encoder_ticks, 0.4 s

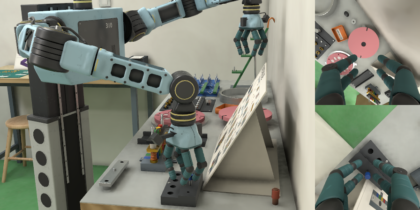R joints 92 38 -110 76 -83 71 59, 553 -227 881, 0 1 -100, -93 37 1, 23, tips 19 -19 131, 19 20 131, -19 20 131, -19 -19 131. L joints 125 66 -114 88 -76 99 -1, 482 399 1101, 0 0 -100, 93 -36 0, 44, tips 18 30 131, 19 -30 131, -19 -30 131, -19 30 131. Torso joints 712. Base. Camera 1009 -1029 1302, -53 81 -25, 84 54 -4
3091,2475,791,2914,1099,2859,2719,23,19,-19,131,19,20,131,-19,20,131,-19,-19,131,3473,2798,749,3045,1179,3171,2033,44,18,30,131,19,-30,131,-19,-30,131,-19,30,131,712,0,0,2048

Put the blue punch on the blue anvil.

3089,2473,783,2914,1095,2849,2722,23,19,-19,131,19,20,131,-19,19,131,-19,-19,131,3472,2796,748,3042,1176,3171,2043,44,18,29,131,19,-30,130,-19,-30,130,-19,30,131,712,0,0,2048
